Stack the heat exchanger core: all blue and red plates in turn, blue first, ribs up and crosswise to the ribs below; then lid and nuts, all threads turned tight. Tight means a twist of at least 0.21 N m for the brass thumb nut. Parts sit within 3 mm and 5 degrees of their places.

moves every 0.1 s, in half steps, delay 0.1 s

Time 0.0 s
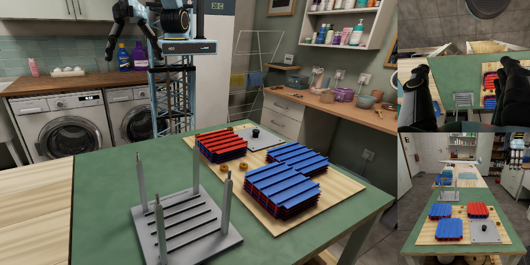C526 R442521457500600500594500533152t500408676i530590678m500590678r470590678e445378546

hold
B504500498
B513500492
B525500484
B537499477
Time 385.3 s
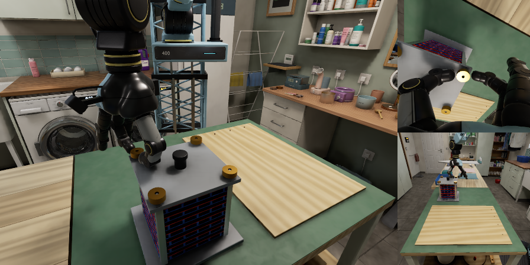C526 R468560344500600500422500563034t500469657i530605671m500526659r470602672e495423433

R500500500501406498500i500512492r500513491
R497500500501404498500i500510493r500509493
R498500499500404497500i500507494r500508494
R503498500500404497500r500505496
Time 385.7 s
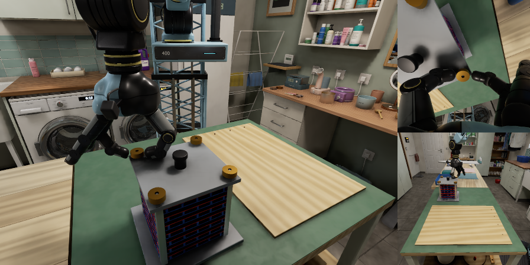C526 R468560344499600501400499504033t500470657i530620661m500527660r470618662e486420433

R500498500500402500500i500503497r500503498
R500500500500402500500i500505496e449494501
R500500500501404498500r500501499
R500500500500404497500i500503497
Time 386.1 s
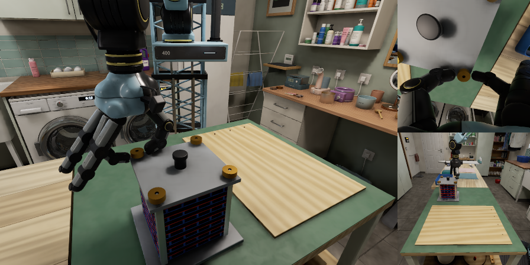C526 R469560343499600500430500428033t500471657i530623659m500527660r470624657e476419434

R500500500500408497500
R502500501500440500500
hold
hold
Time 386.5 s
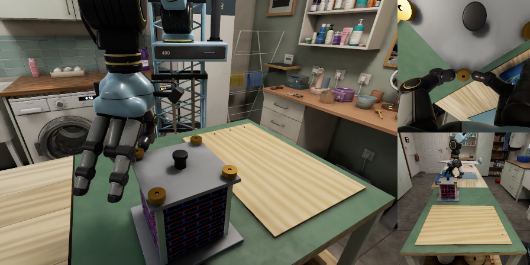C526 R469560343499600500478500403033t500471657i530624657m500527660r470624657e468419434

hold
Rt500503501m500498501
Rt500505501m500496501
Rt500505500m500495500
Rt500504500m500495500
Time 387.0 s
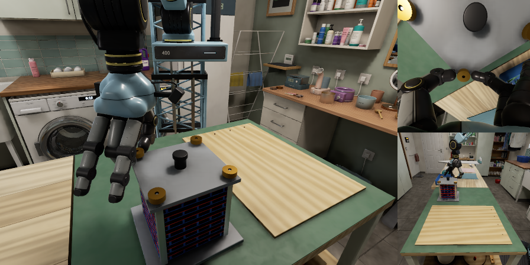C526 R469560343500600500477500403029t500473658i530624657m500525660r470624657e468419434

Rt500503500m500495500
Rt500499499m500498499
Rt500501498i500495504m500495497r500496504
Rt500504497i500493506m500491495r500493506
R499500502500512500500i500492506r500493506
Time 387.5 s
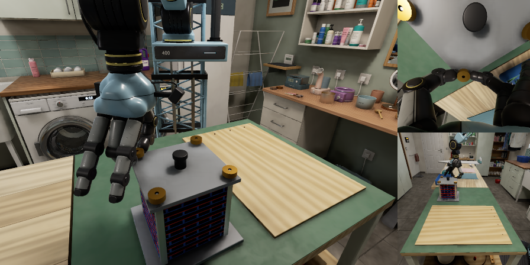C526 R469560343500600500477500403024t500475658i530623658m500522660r470624658e468419434

R499498502500542500500t500506498i500492506m500490496r500492506
R499498502500570500500i500492506r500492506
R499498502500588500500i500492505r500492506
R499498502500594500500i500492505r500492505
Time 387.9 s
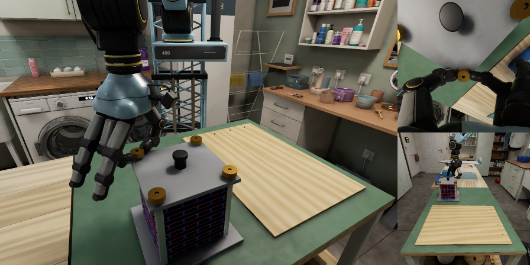C526 R469560343500600500443500418022t500476657i530612666m500521659r470613667e471419434

R499498502500596500500i500492505r500492505
R499498502499596502500i500492505
R499498502500596503500i500492505r500494503
R499498502502596501500i500492504
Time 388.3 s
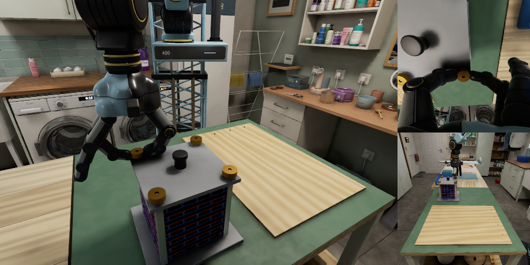C526 R469560343500600500403500478021t500476658i530603673m500521660r470604672e481419433

R499500502500596500500r500495502
R499498502499596502500r500495502
R500498503499596502500i500498501r500495502
R500500503500596503500
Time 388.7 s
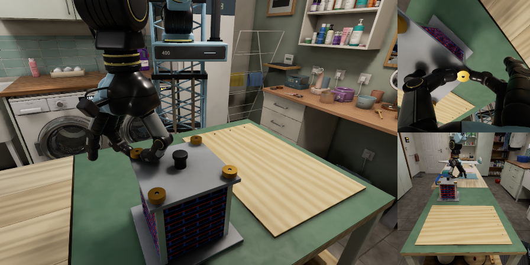C526 R469560344500600500413500549022t500475658i530596676m500520660r470598675e491421433

R500498503502594501500
R502498501500594500500
R502500501499592502500
R500498500500592503500
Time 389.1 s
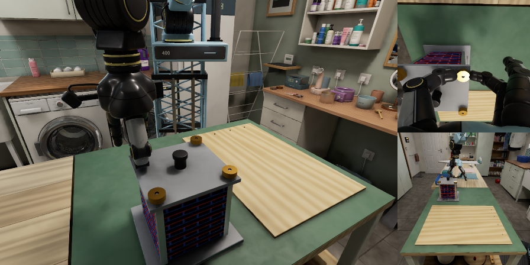C526 R469560344501600500467500594021t500475658i530595676m500520660r470595676e500424433

R500498500502592501500
R500498500500582500500
R500498500499548502500
R500498500499516502500
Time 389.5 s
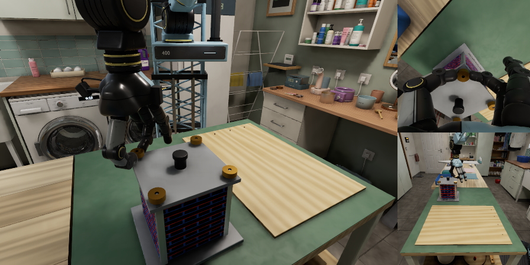C526 R469560344500600500529500596021t500475658i530595676m500520660r470595676e508428432

hold
hold
hold
hold
R500498500500494500500t500502499m500496498
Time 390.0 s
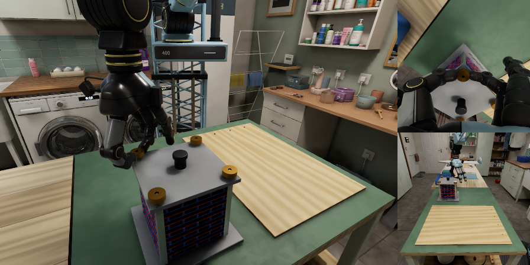C526 R469560344500600500531500595021t500475658i530595676m500520660r470595676e509429432

R500498500500488500500t500499500m500499500
R500498500500472500500m500501500
R499500502500454500500t500499500
R499500502501432498500t500499500m500501500
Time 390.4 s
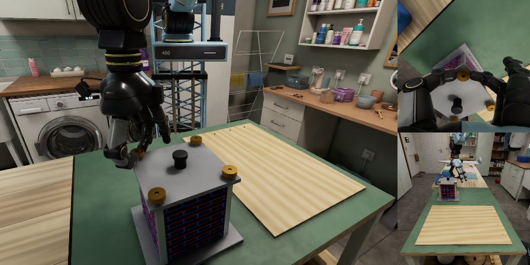C526 R469560344500600500516500599025t500474658i530595676m500522661r470595676e508428433

R500500500501416498500t500498500
R500500500500408500500t500495500m500504499
R500500500500406500500m500505499
R499500502500406500500t500498500i500505497r500505497
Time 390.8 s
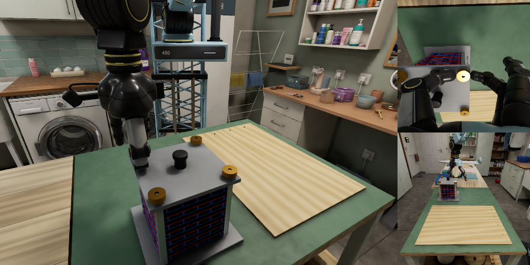C526 R469560344499600500454500589030t500471658i530595676m500524660r470595676e501425433

R499500502500408497500i500517491m500502500r500515492
R500500500500408497500t500501500i500516491r500515492
R500500500500406500500i500514492r500512493
R500500500500404500500i500511492r500512492
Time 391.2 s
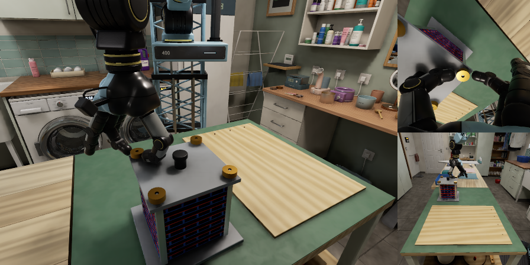C526 R468560344500600500411500545034t500470658i530608669m500527660r470607670e492421433

R500498500501402498500i500510493r500511492e446490502
R498498499501402498500i500505496
R498500499500404497500i500505496r500504496
R503500500500404497500i500504497r500504497
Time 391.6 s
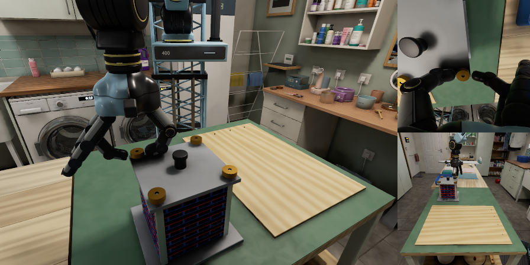C526 R468560343500600500407500464033t500471658i530620661m500527660r470620661e482419433

R502500501500402500500i500503497
R500500500500402500500r500502498
R500500500501404498500
R500500500501430498500r500502498
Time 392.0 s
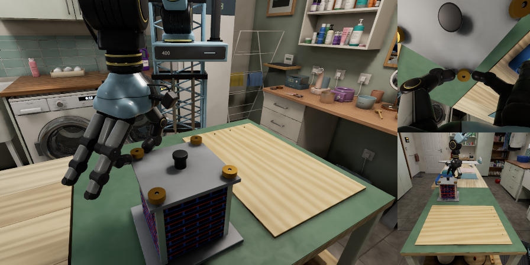C526 R469560343499600500456500410033t500471658i530624658m500527660r470622659e472419434

R500500500501470498500r500503497
R502500501500494500500r500503497
Rr500505496
Rr500503497
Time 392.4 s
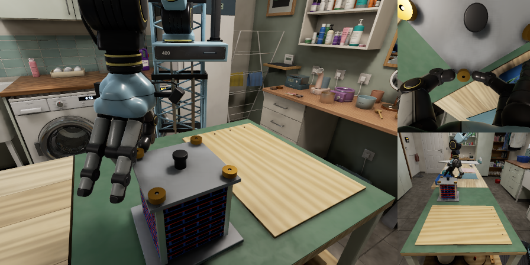C526 R469560343500600500478500402033t500471658i530624657m500527660r470620661e468419434

Rr500504496
Rt500504500m500496500
Rt500505500
Rm500495500
Rt500503500m500495500
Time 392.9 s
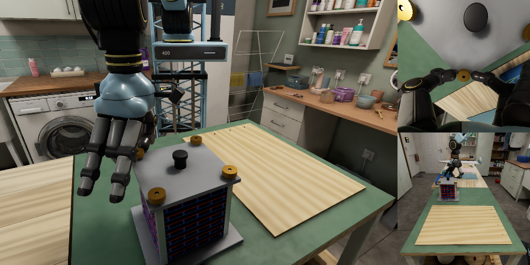C526 R469560343500600500477500403028t500473658i530624657m500525660r470620661e468419434

Rt500503500
Rt500499499m500498499
Rt500501498i500495505m500495497r500502499
R500500500t500504497i500493506m500491495r500497502
R500500500500522500500i500493506m500492496r500493505
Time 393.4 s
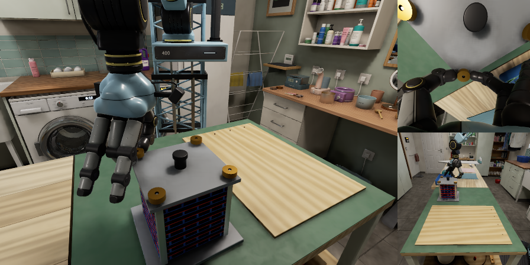C526 R469560343500600500477500403023t500475657i530622659m500522659r470620661e468419434

R499498502500554500500t500505499i500492506m500491497r500492506
R499498502500576500500t500505499i500492506r500492506
R499498502500590500500i500492506r500492505
R499498502499596502500t500505498i500492505m500491496r500492505
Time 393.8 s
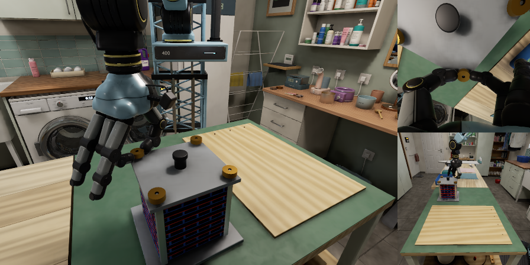C526 R469560343500600501445500416022t500476657i530614666m500521659r470612667e472419434

R499500502499596502500i500493505r500492505
R499500502500596500500i500495503r500492504
R499498502500596500500
R499498502500596503500i500500499
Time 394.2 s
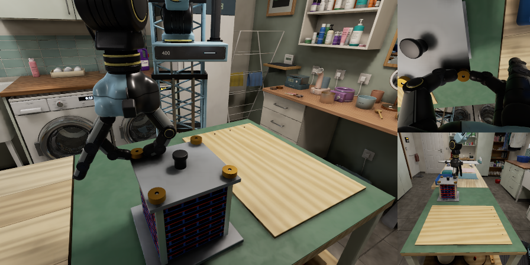C526 R469560343501600500401501483022t500476657i530605672m500521660r470600674e482420433

R500498503500596503500i500499501r500496502
R500500503499596502500i500496502r500496502
R500500503500594500500i500496502
R500498503500594500500i500501499e536512499
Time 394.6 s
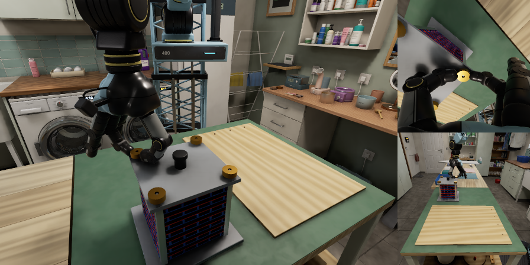C526 R469560344500600500416500554022t500476657i530602674m500520659r470596676e492422433

R499500502500596503500i500499500
R502498501500594503500
R502498501500592500500
R500500500500592500500i500496502
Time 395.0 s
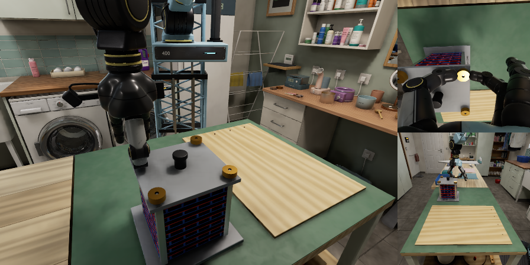C526 R469560344500600501472500596022t500475657i530600674m500520660r470595676e501425433

R500498500499592502500
R502498501500574503500
R500498500500538500500
hold
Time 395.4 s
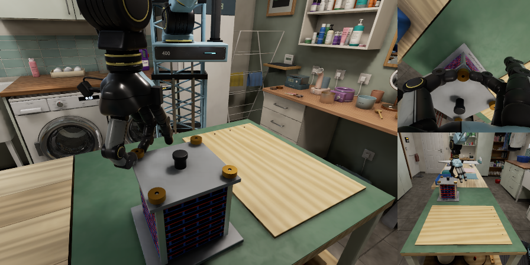C526 R469560344500600500531500595022t500475657i530597676m500520660r470595676e508429433

hold
hold
R500498500502494501500t500503499i500499500m500495498
R500498500500486500500t500501500i500499500m500499500
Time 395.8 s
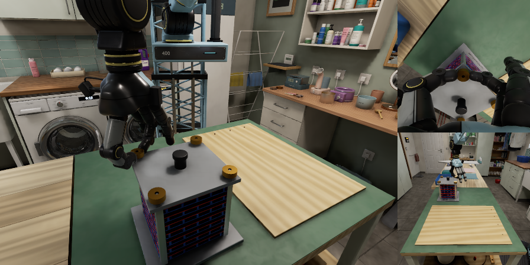C526 R469560344500600500531500595022t500476657i530597676m500521660r470595676e509429432

R500500500500472500500t500499500i500501500m500501500
R500500503500454500500i500501500
R499500502500432500500t500499499m500500499
R500500500500416500500t500499499m500501499
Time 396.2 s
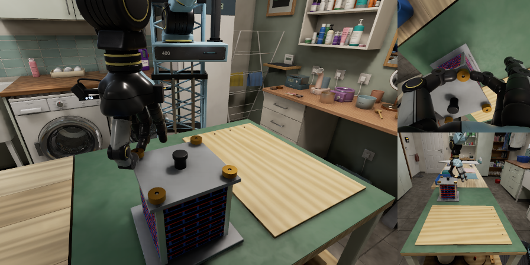C526 R469560344500600500504500600025t500474658i530597676m500522660r470595676e506428433

R500500500500408500500t500496500m500504500
R500498500500406497500t500495500m500504500
R499498502500406497500t500497500i500506497m500504500r500507497
R497500500500406500500t500499500i500515491m500502500r500517491
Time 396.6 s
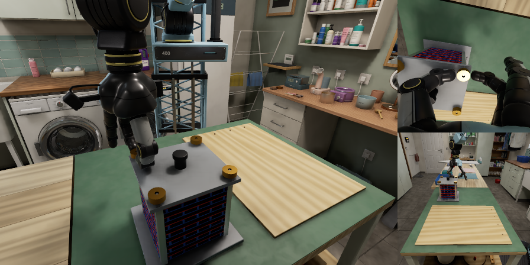C526 R469560344500600500439500579032t500470657i530597676m500526660r470595676e498424433

R500500500500406500500i500516490r500522486
R503500500500406500500i500515490r500519487
R500500500500404497500t500501501i500514489r500512491
R498500499500404497500i500511492r500507494
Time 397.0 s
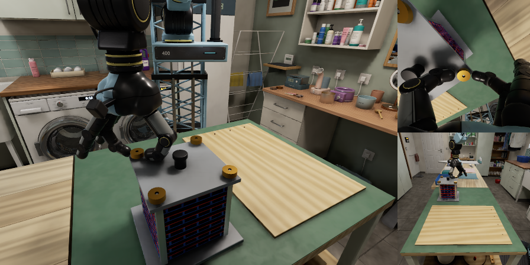C526 R469560344499600500402499519034t500470657i530615665m500527660r470619662e490421433

R498498499500404500500r500503497
R500498500500404500500r500502498
R502500501501402498500r500505496
R500500500501402498500i500501499
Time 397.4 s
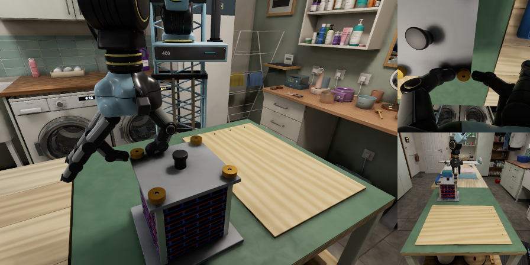C526 R469560343499600500415499448033t500471658i530623658m500527660r470621661e480419434

R500500500501404498500r500503497
R502500501501404498500e446500502
R500500500500430497500
R498500499498470499500
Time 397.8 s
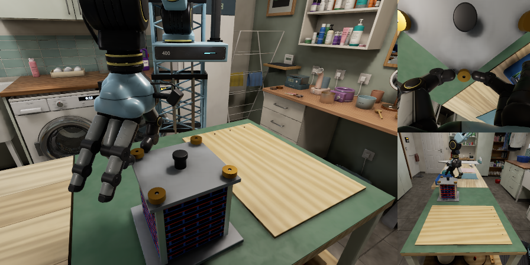C526 R469560343500600500471500404033t500471658i530624657m500527660r470624657e470419434

R500500500500494500500
hold
hold
Rt500504500m500496500
